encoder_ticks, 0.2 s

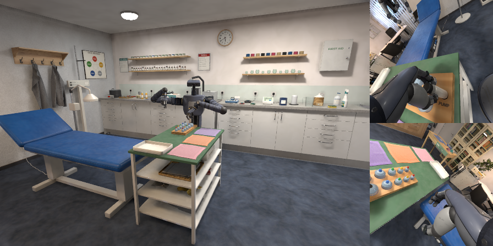R joints 108 74 -73 125 91 -86 37, 436 -274 262, 0 -1 -100, 97 26 0, 57, tips 15 11 124, 24 83 125, 6 83 125, -10 40 66, -21 39 60. L joints 76 39 -71 137 70 -74 33, 352 17 108, 0 0 -100, -45 89 0, 21, tips 14 -29 124, 24 -66 125, 6 -65 125, -10 -42 56, -22 -41 51. Torso joints 543. Base. Camera 2617 545 625, -94 -25 -24, -25 97 -1
3274,2891,1219,3465,3088,1070,2473,57,15,11,124,24,83,125,6,83,125,-10,40,66,-21,39,60,2911,2489,1241,3609,2841,1211,2427,21,14,-29,124,24,-66,125,6,-65,125,-10,-42,56,-22,-41,51,543,0,0,2048

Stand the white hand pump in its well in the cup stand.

3274,2892,1219,3465,3088,1071,2473,57,15,11,124,24,83,125,6,83,125,-10,40,66,-21,39,60,2899,2491,1232,3609,2823,1217,2425,6,16,-43,121,22,-58,122,7,-60,123,-11,-43,56,-22,-41,51,543,0,0,2048
